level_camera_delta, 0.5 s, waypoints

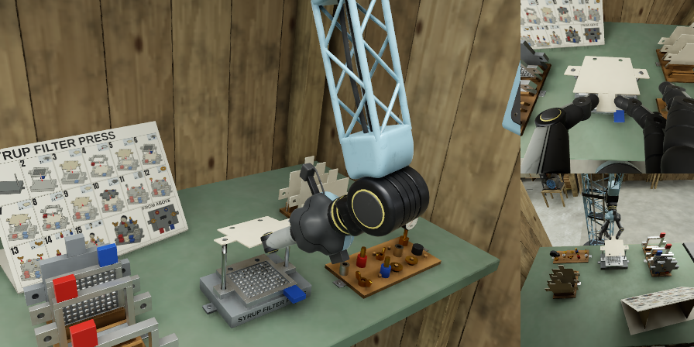R 72 448 713, -42 65 63, 84 1 54, 25, tips 0 -26 175, 30 95 176, 0 22 177, -30 94 176. Base. Camera 1481, 2 40 91, 100 -6 0

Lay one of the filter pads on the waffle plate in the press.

R499560501500500500485t500524490m500464482r500500500 B500500500
